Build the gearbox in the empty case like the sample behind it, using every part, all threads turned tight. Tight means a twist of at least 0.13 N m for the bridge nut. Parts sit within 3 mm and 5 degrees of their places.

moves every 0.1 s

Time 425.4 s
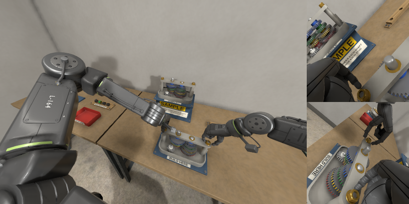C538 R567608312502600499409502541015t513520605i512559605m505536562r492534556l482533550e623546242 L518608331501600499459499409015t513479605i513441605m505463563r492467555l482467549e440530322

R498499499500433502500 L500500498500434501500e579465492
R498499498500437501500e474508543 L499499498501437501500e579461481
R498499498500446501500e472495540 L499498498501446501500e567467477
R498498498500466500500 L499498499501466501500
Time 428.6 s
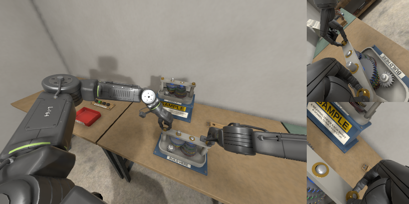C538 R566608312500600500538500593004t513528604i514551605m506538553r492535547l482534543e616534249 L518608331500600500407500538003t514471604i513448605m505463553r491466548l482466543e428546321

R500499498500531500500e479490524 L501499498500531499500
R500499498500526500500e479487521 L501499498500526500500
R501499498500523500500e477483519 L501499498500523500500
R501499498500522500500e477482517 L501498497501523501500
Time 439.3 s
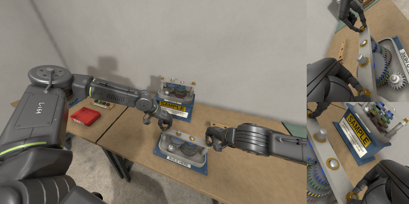C538 R566607312500600500497500600004t513527604i513550606m506538553r491536547l482535543e622540240 L518607331500600500400500496004t517471604i513448605m506462552r491464547l482465543e425539319

R500499498500522500500 L500499497500523500500
R500499498500522500500 L500499497500523500500t496474487i506529485
R499499498500521500500e490495517 L500499497500522500500
R500499498500517500500 L500499496500518500500
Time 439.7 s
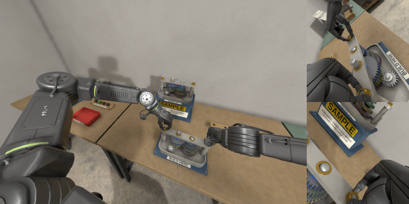C538 R566608312500600500524500597004t513527604i513550606m506538553r491536547l482535543e619539246 L518608331500600500403500523003t518471604i513448605m506462552r491464547l482465543e426544320

R500498498500512500500 L500499496500513500500t494475488
R500498497500509500500 L500499496500510500500
R500499498500499500500 L500499498500499500500
hold
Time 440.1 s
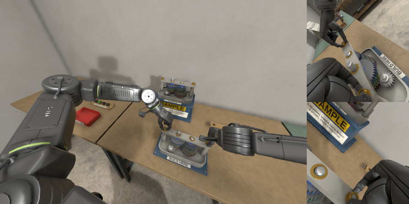C538 R566608311500600500534500594004t513527604i513550606m506538553r491536547l482535543e618538248 L518608331501600500406501533003t518471604i513448605m506462552r491464547l482465543e427546320

Lt492474488
hold
hold
R500499498500507500500 Lt496481492i504523490
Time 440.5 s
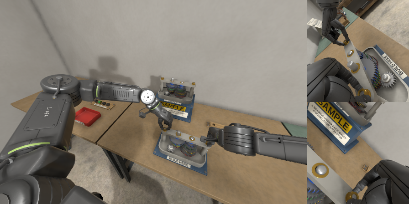C538 R566608312500600500531500595004t513527604i513551606m506538553r491536547l482535543e618539248 L518608331501600500405501530004t518471604i513448605m506462552r491464547l482465543e427546321

R500499498500515500500e490493513 Lt497493498i501508498
R499499498500521500500e485487518 Lt500501500i500499500
R499499498500522500500e480481520
R499499498500522500500e478481520 Lt499502500i500498500
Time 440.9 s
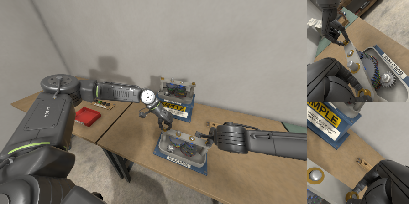C538 R566608312499600500551500586004t513527604i513551606m506538553r491536547l482535543e614535253 L518608331501600500405501530007t518473604i513446606m506462552r491464547l482465543e427546321

R499499498500522500500e478481519 Lt499502500i500498500
R499499498500522500500e477482518 Lt499506500i500495500m500500501r500501501l500501501
R499499498500522500500e476483517 Lt497511500i500491500m500501505r500501504l500500502
R500499498500523500500e475484516 Lt496509500i500493500m500500506r500501503l500502504
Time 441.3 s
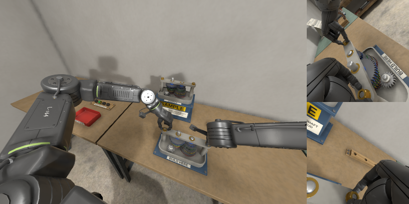C538 R566608312499600501572500569004t513528604i513551606m506538553r491536547l482535543e606528259 L518608331501600500405501530015t517479605i513441606m506462554r491465549l482465544e427546321

R500499498500522500500e476485515 Lm500500505r500501505l500501502
R500499498500517500500 Lt497502500m499500505r500501504l501502503
R499499498499512500500e486492508 Lr500501504l501501503
R500499498499509500500 Lm500501503r500500502
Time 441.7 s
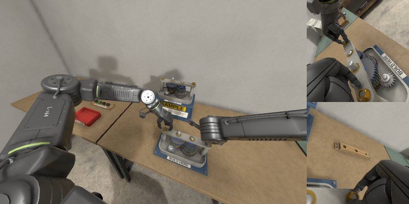C538 R566608312499600501586500551004t511528604i513551606m506538553r491536547l482535543e599524263 L518608331501600500405501530022t513485604i513437606m505463561r492466554l482467548e427546321

R500499498500508500500e489494505
R500499498500508500500 Lr500500501l500500501
R500499498500508500500e490495505
R500499497500512500500e487493506
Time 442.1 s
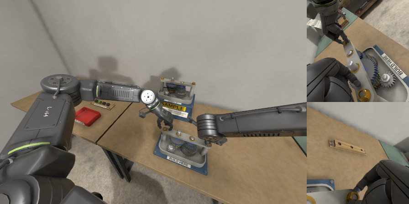C538 R566608312500600501591500542004t511528604i513551606m506538553r491536547l482535543e596522264 L518608331501600500405501530022t513485605i513437606m505464562r492466555l482468550e427546321

R500499497500516500500e481490508
R500499497500516500500t509529487
R500499497500512500500e488495505
R500499497500509500500e490496504
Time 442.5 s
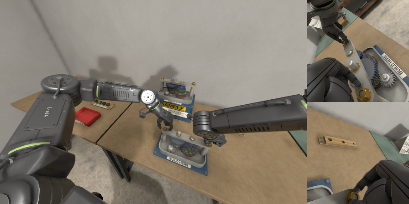C538 R566608312500600501597500526004t510528604i513551606m506538553r491536547l482535543e591519266 L518608331501600500405501530022t513485605i513437606m505464562r492466556l482468550e427546320

R500499497499508501500
R499499497499508501500t511529486e491497503
R500499498500498500500e502502500
hold
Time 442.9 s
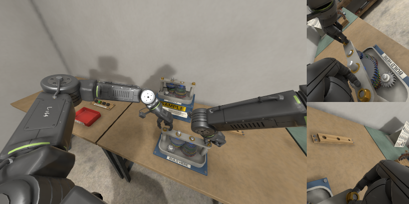C538 R566608312500600501598500519004t510528604i513550606m506538553r491536547l482535543e588518267 L518608331501600500405501530022t513485605i513437606m505464562r492466556l482468550e427546320

hold
hold
hold
R500499498500498500500t506516495i502484494 L500499498500498500500
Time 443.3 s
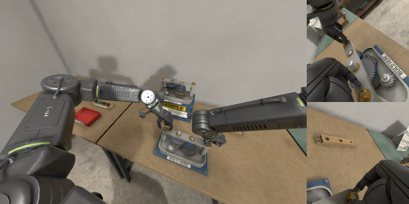C538 R566608312500600501597500523004t511527604i513550606m506538553r491536547l482535543e589519267 L518608331501600500405501530022t513485605i513437606m505464562r492466556l482468550e427546321

R500499498500495500500t501500500i500499500e498495498 L501499497500495500500
R500499498500487500500t500499500i500501500e500493495 L501499497500487500500
R500499498500477500500t500499500i500502500 L500499497500479500500
R501499498500461500500t500499500 L500500498500470500500
